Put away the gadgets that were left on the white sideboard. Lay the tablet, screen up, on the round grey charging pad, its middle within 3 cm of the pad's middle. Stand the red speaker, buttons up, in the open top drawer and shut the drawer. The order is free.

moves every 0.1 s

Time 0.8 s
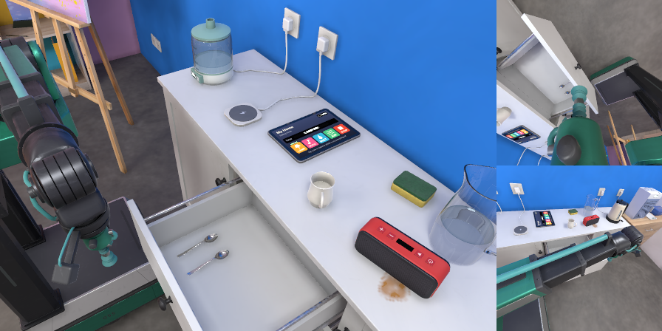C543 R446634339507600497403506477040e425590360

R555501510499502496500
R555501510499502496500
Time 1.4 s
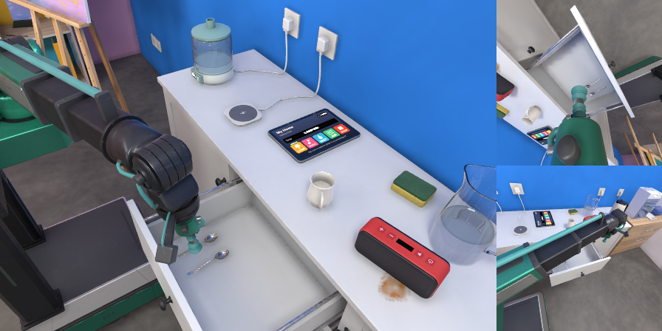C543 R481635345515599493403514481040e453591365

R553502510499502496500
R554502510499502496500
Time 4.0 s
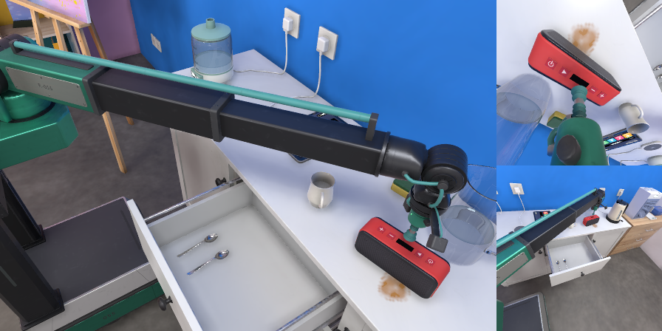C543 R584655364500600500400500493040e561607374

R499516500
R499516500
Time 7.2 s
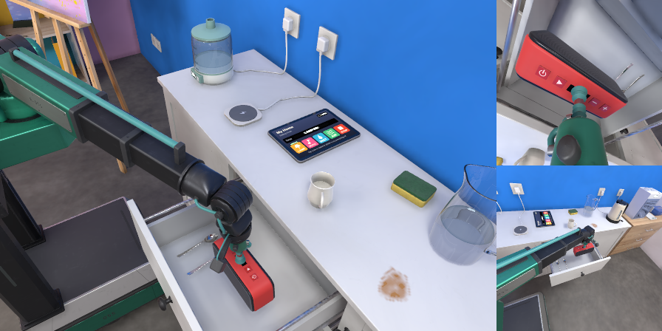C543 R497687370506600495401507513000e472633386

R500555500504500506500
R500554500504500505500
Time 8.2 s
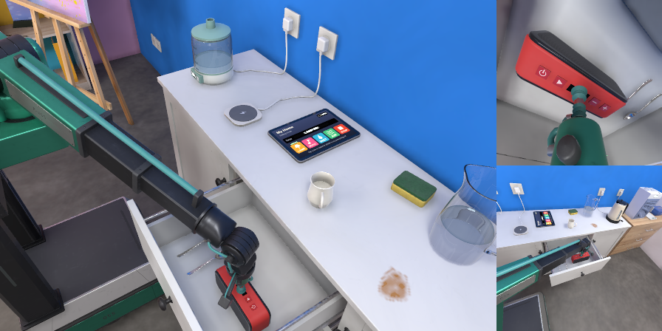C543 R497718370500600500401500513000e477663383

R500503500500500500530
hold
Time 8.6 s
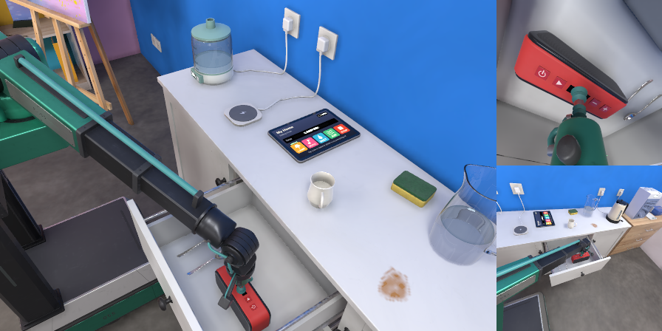C543 R497719370500600500401500513040e477664383

hold
hold
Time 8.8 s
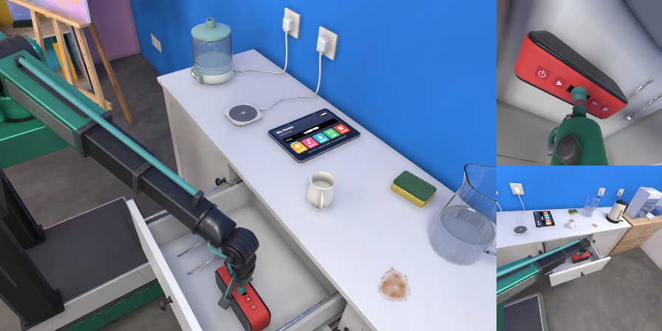C543 R497719370500600500401500513040e477664383

R500495500
R500484500
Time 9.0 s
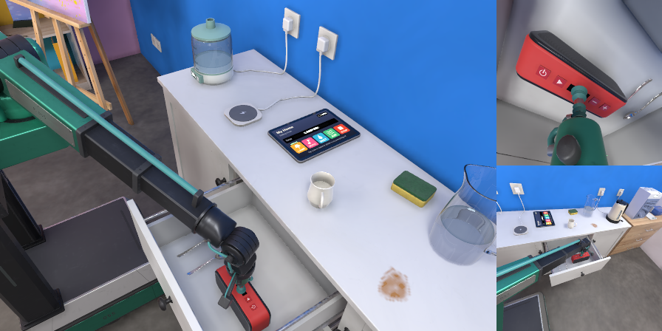C543 R497717370500600500401500513040e477663383

R497470499498500497500
R493457497495500493500
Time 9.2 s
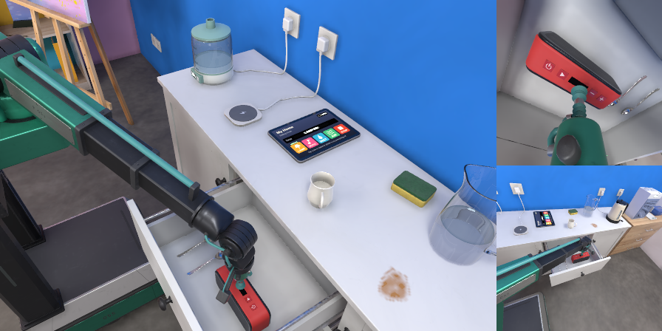C543 R496710369503600498401503513040e476658384

R490449495493500490500
R488448493491500488500
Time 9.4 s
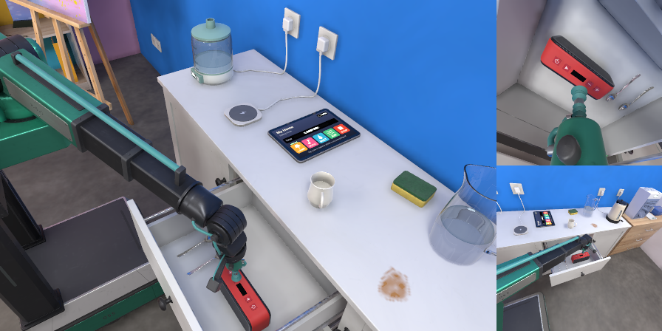C543 R494699368511599492402512513040e470648385

R483452490491500487500
R475457486492500487500
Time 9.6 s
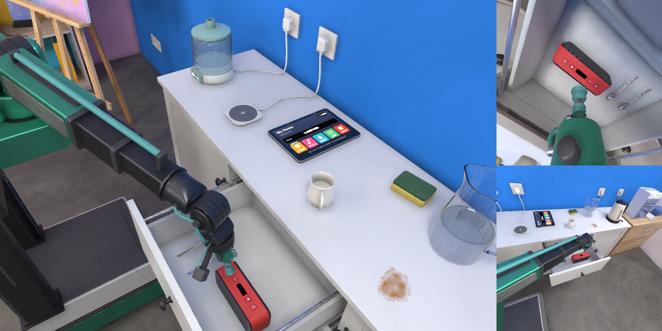C543 R489688366520597486403522512040e462639387

R472468484498500487500
R473479485507499488500
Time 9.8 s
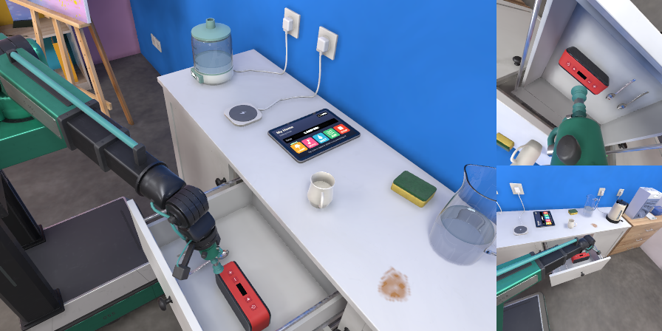C543 R483682362530594486406531512040e452634386

R473488485513497490500
R472493484515497490500
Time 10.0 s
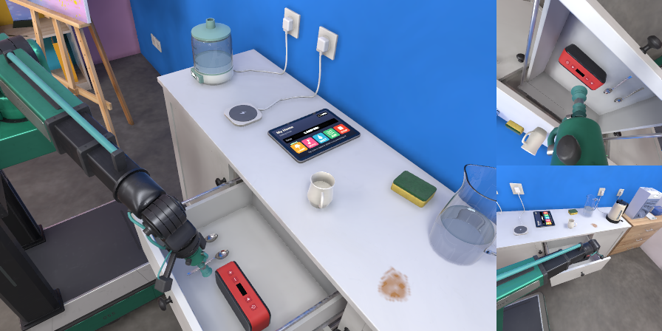C543 R477680359537593497408537513040e444632379

R470496483515497490500
R467498482516497490500
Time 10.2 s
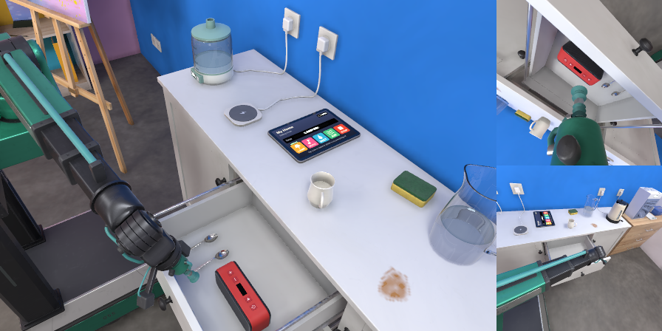C543 R470679355544590508411542516040e435633372

R467501482516497491500
R469504483516497491500
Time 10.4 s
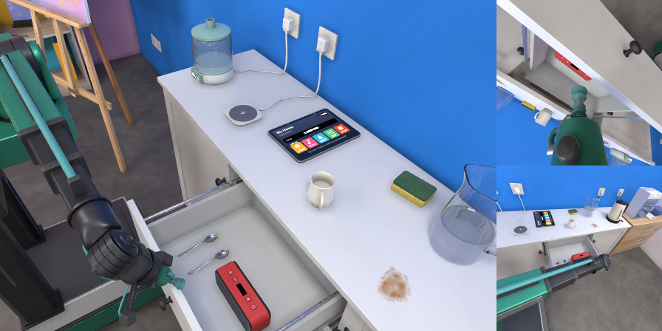C543 R463680351549585520413546519040e427634364

R472508484515497490500
R475513486514497490500
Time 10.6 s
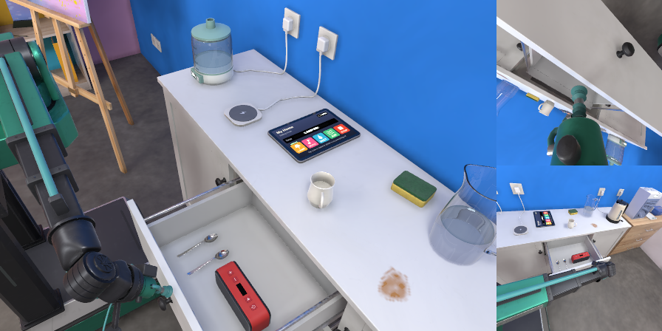C543 R458682348555578530417550523040e420638356

R478525488512498491500
R483539490509499491500
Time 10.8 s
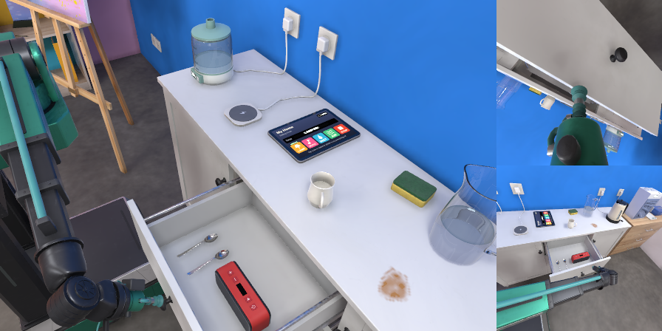C543 R453688345560571537420554526040e413646350

R491549495506500492500
R499551500505500492500
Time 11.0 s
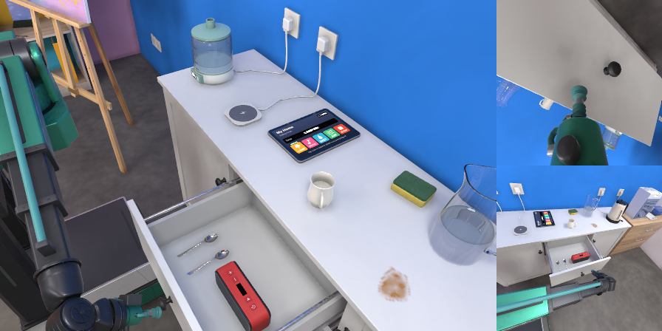C543 R452699345564566540424558528040e410657347

R507543505504500494500
R513528508502500497500
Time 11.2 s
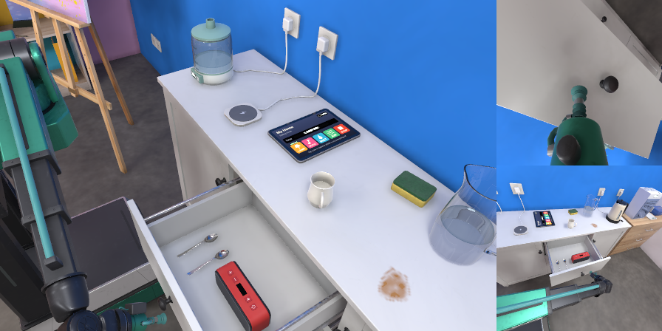C543 R454708346567561542426560530040e410668346

R513514508
hold
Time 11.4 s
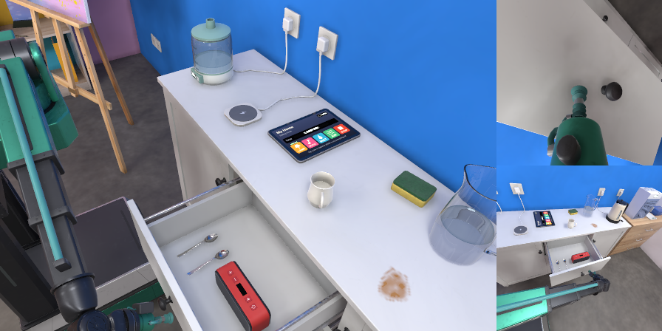C543 R456710348567561542426560530040e412671348

R501500501
R500500500
hold
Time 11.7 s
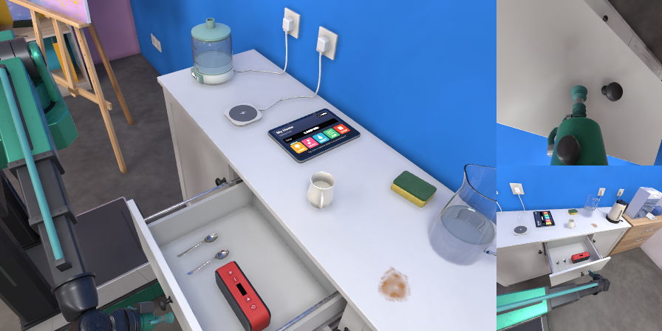C543 R456710348567561542426560530040e413671348

R503500502
R509499505
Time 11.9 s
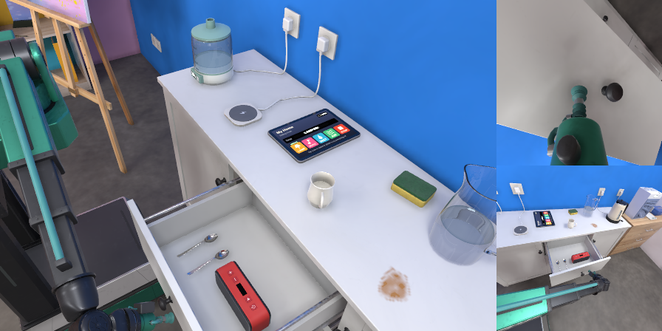C543 R457710348567562542426560530040e413671348

R514499508
R517500511500500499500
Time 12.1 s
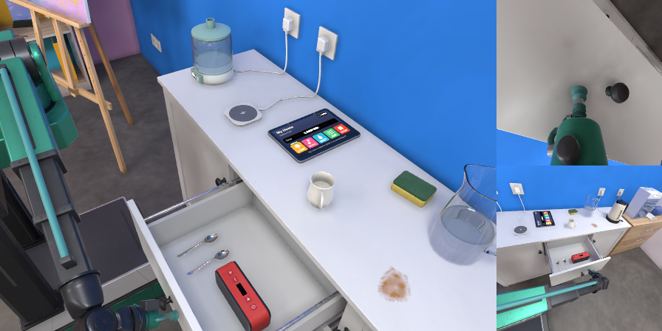C543 R459710349567562541426560530040e415671350

R523500515502500497500
R532500520503500495500
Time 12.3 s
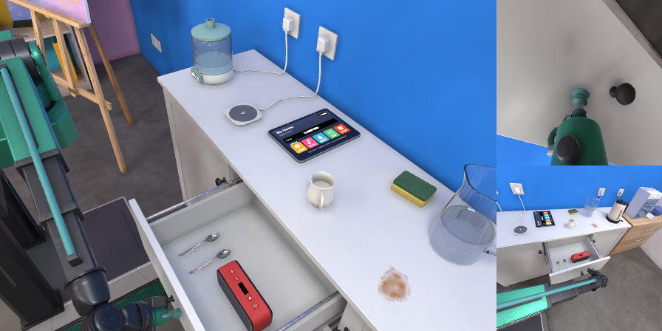C543 R463709352568560542427561531040e418671351

R541501525504500494500
R545501529504500494500
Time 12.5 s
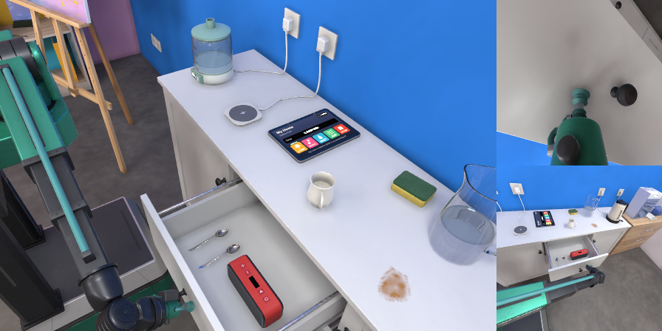C543 R472709357571555544430564532040e424673355

R545501530504500493500
R546500530505500493500
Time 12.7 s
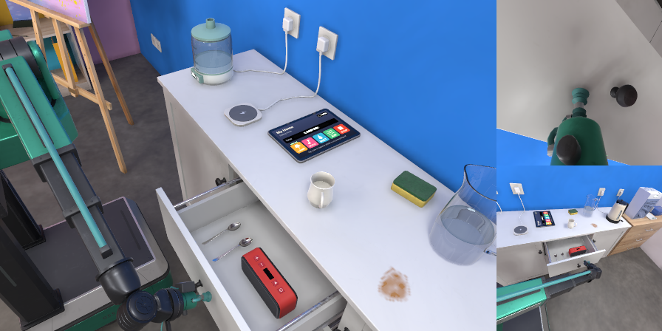C543 R481710363573551545433566534040e431676359

R546500528505500493500
R546500528504500493500
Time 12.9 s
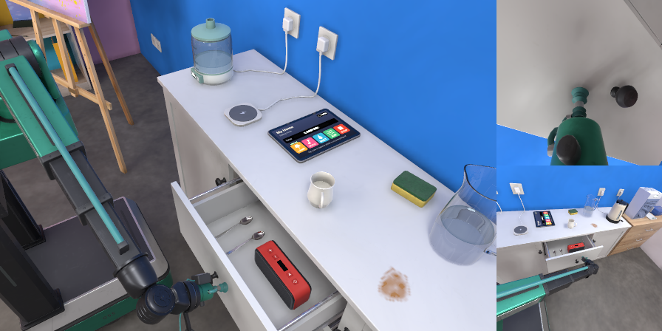C543 R490710369576545547437568537040e439678363

R546500529504500492500
R545500529504500493500
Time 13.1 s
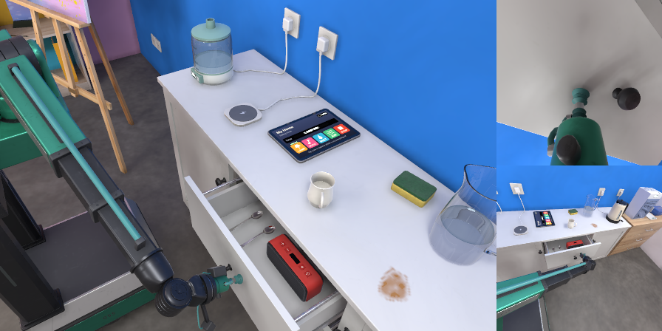C543 R500709374578540548441570539040e446680368

R546501530504500494500
R545500529503500495500
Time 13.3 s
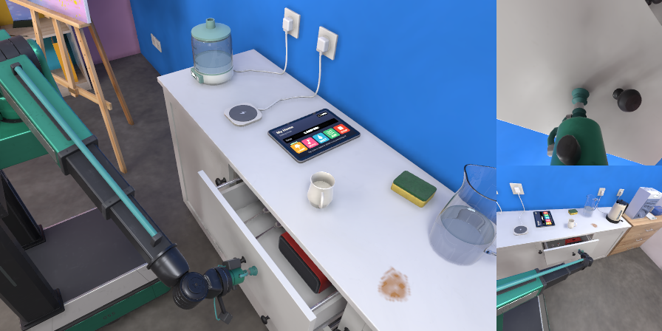C543 R509710380580534549444572541040e454683372

R540500525502500497500
R534500521
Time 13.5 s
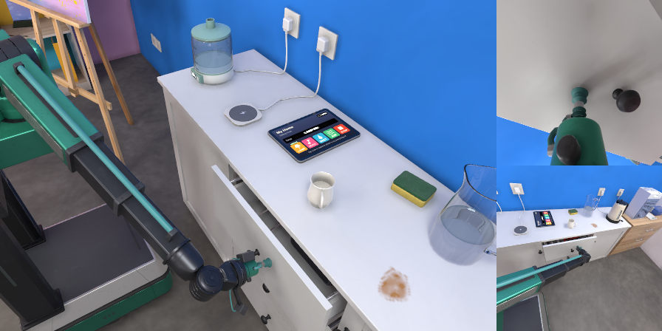C543 R518710386581532550446573542040e461684376

R526500516
R519499512
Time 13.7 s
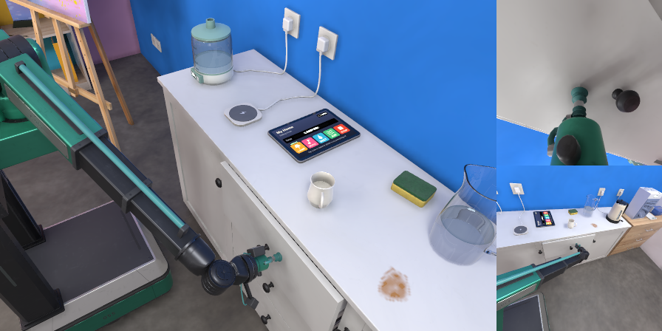C543 R524710389581531550446573542040e466685379

R514499509
R512500508
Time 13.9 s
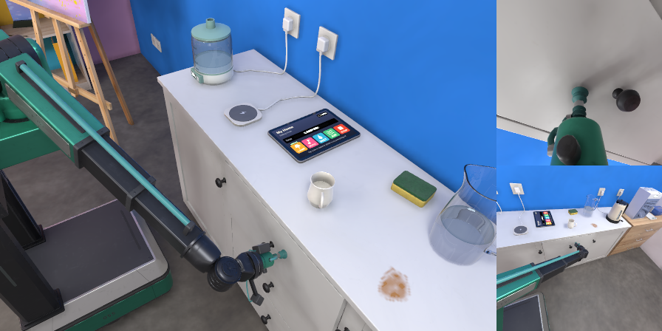C543 R527709391581531550446573542040e469684381

R509501506
hold
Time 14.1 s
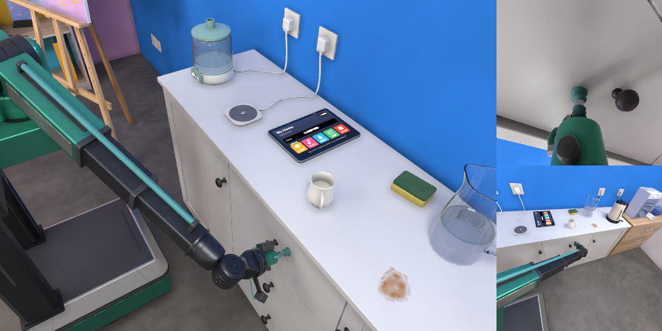C543 R529710393581531550446573542040e471685382

R501499501
hold
hold
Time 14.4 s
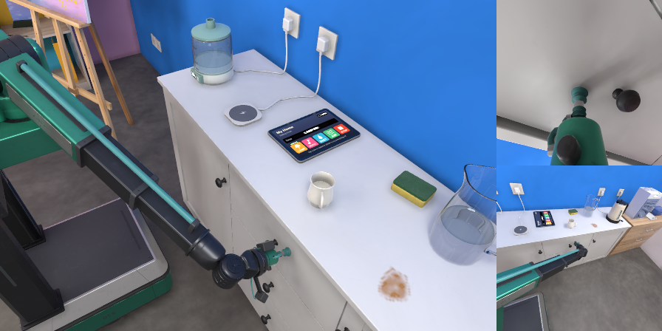C543 R529710393581531550446573542040e471684382

R493496498498500502500
R485492495494501505500
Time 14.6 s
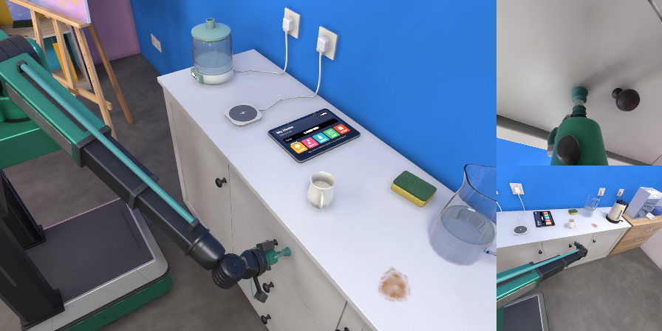C543 R528709392581533549445573541040e470683382

R477485494491502509500
R472480494489503511500
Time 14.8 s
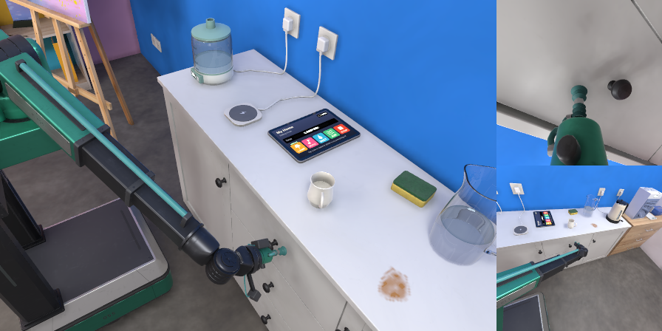C543 R523706391579541546441572538040e467677383

R473474498487503512500
R478469503486503513500
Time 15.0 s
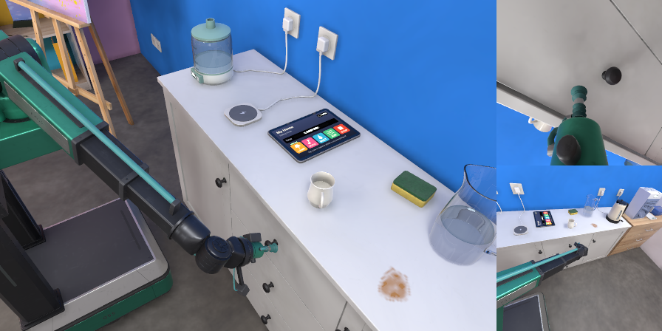C543 R517701390576551540436570532040e462668385

R485465510486503513500
R489463514487504513500
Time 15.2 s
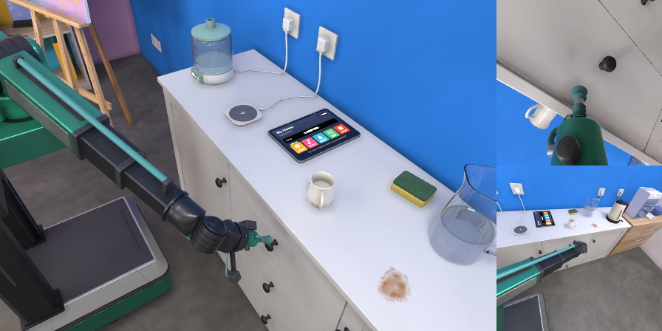C543 R514693392571562532430566527040e460656391

R492462516487504513500
R494463518487503513500
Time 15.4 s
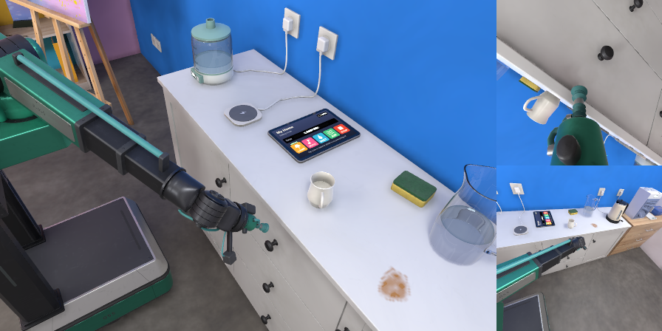C543 R512685396565572523424561523040e460645398

R497466520487503512500
R499468523487503512500
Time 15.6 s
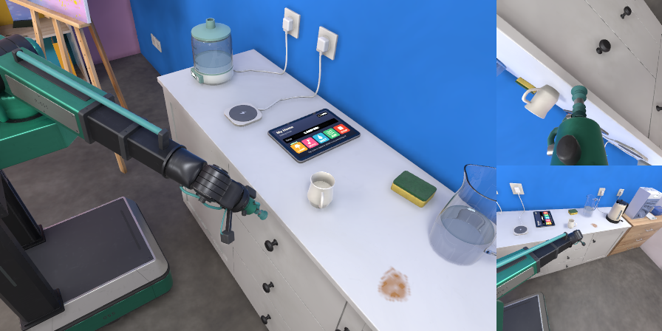C543 R511677400559579515419556519040e461636405

R504471528489502511500
R509473534492502509500
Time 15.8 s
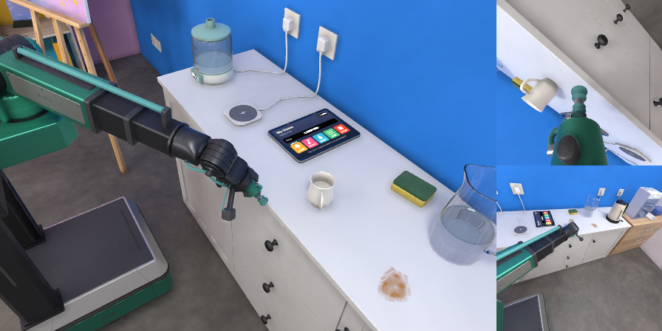C543 R512671406552585507415551516040e464628414

R515479540496501507500
R520484546499500505500
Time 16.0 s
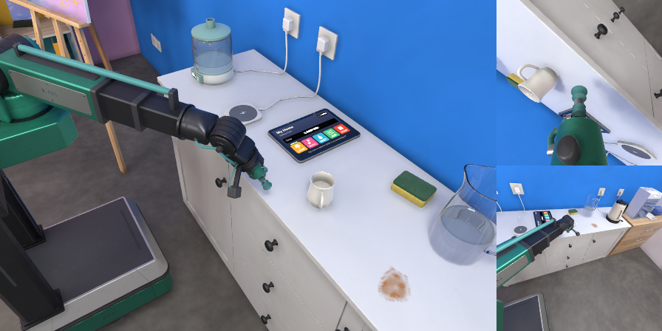C543 R515666414547588503413547515040e469622422

R525488548499500503500
R526491549499500503500
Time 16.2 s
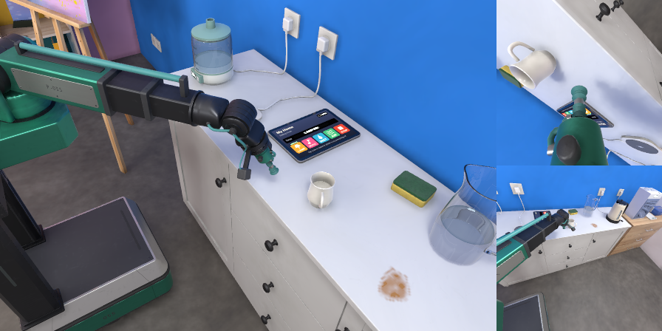C543 R520663425545589502412544515040e474619431

R526492548500500503500
R527492549500500503500
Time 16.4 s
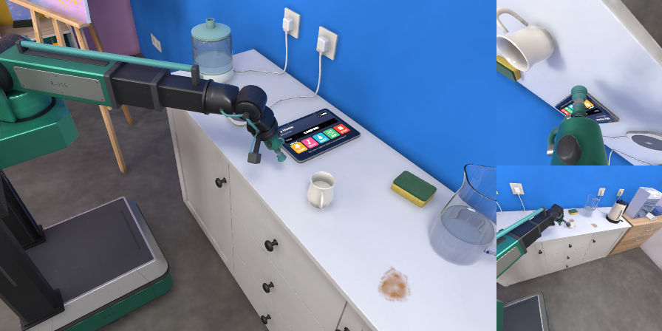C543 R525662435543590502411542514040e480618440

R526493549499500504500
R526495548499500504500
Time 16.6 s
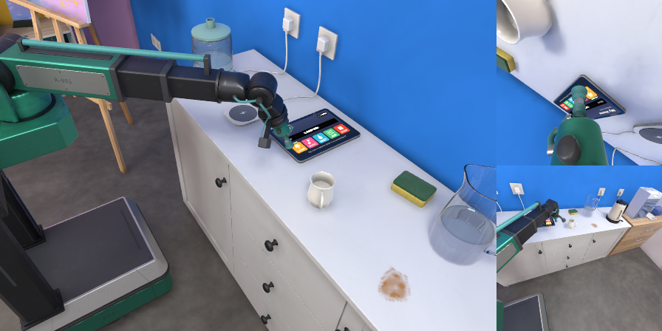C543 R531660446540592501409540514040e487616449

R526498548500500504500
R526502547500500504500
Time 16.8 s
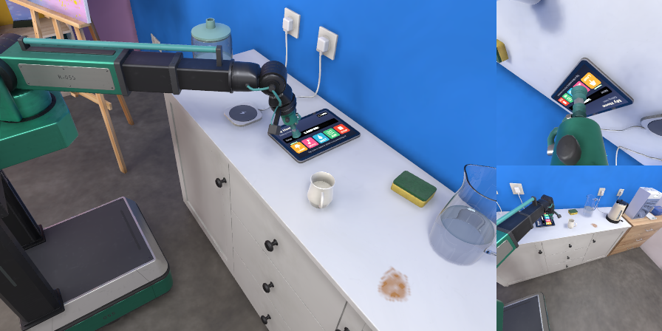C543 R537659456538593500408537514040e494615458

R525506547499500507500
R523510543500500511500
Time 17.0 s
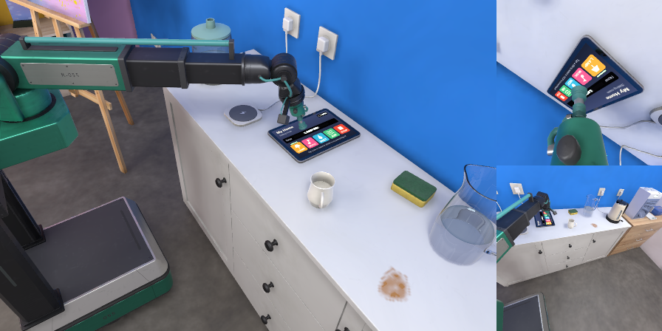C543 R542661466533594500407533514040e501615467

R521514539500500515500
R518518533500500517500
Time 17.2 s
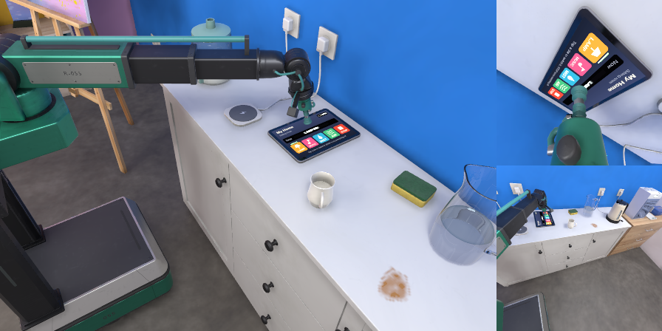C543 R547663475523597499404522514040e511616475

R515519527501500516500
R512518521501500514500
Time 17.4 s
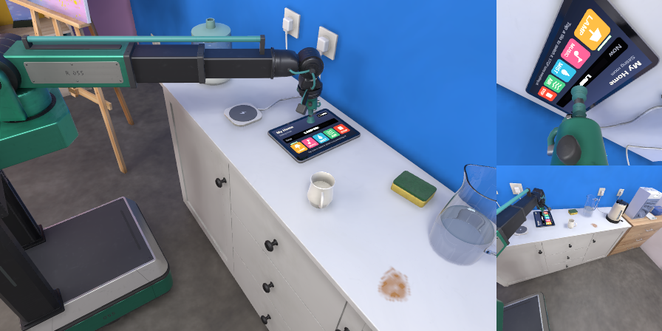C543 R550668481511599500402511514040e520619480

R508514514500500510500
R504509508500500506500
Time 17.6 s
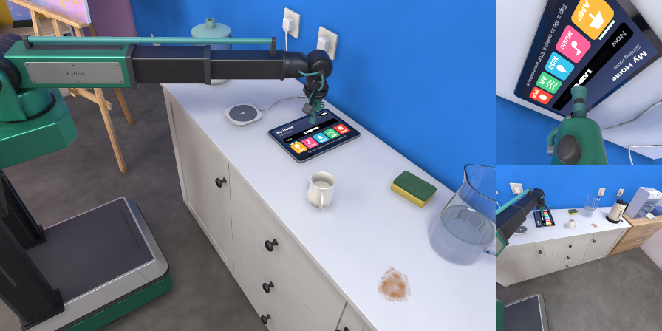C543 R552671484502600500401502514040e526622483

R501503504
R500501501
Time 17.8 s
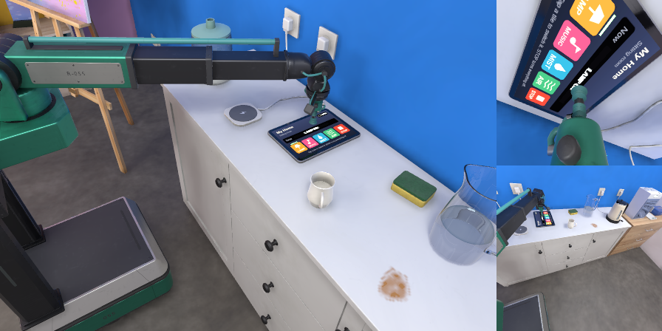C543 R553672485500600500401500515040e528623484

R500500500
hold
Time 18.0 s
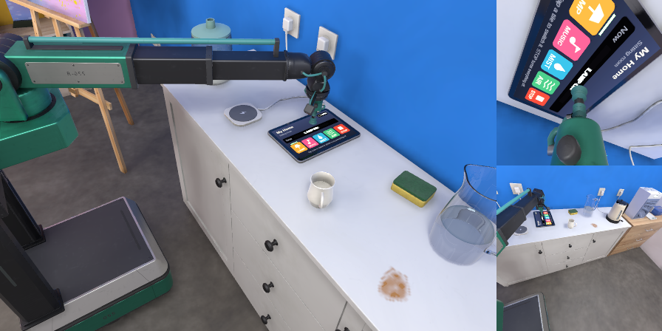C543 R553672485500600500401500514040e528623484

R500501500
R500509499
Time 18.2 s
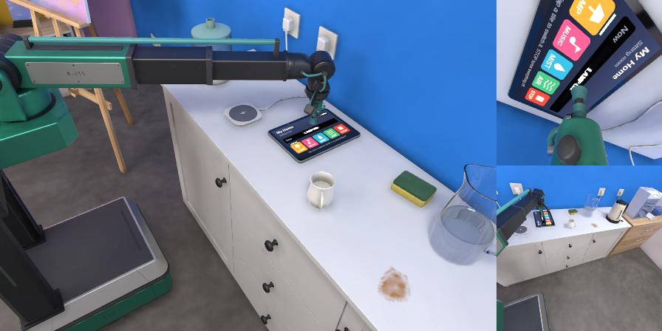C543 R553673485500600500401500514040e528623484

R500516498
R501517498
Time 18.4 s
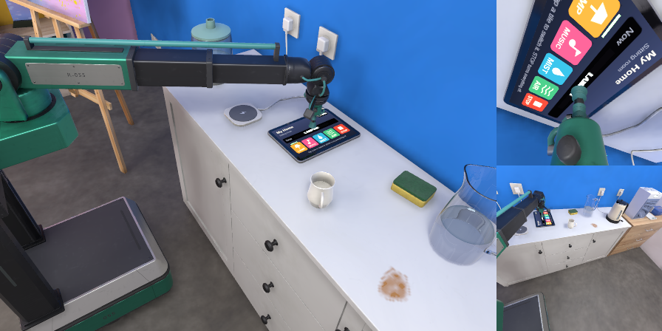C543 R553676485500600500401500515040e528626484

R501513498
R500510499
